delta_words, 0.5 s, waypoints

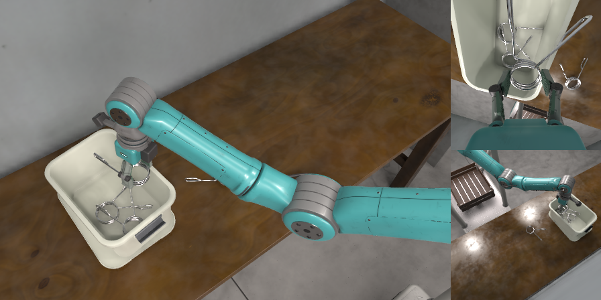R -203 778 499, -13 99 -1, 50 7 86, 58. Camera 961, 0 81 59, 100 0 0

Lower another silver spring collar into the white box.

R left 34 down 75 near 57 tipnear 7 cw 16 tipright 4 close 13
